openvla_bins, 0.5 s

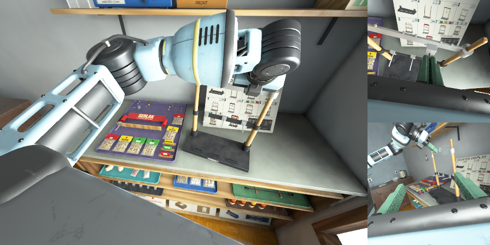R 458 153 265, -70 -60 39, 70 -47 53, 101. L 216 -108 437, 25 9 96, 93 24 -26, 3. Base. Head 21 42. Camera 585, 0 -74 -67

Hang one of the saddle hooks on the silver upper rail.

128 128 128 128 128 128 234 157 119 130 126 131 130 0 128 128 128 128 128
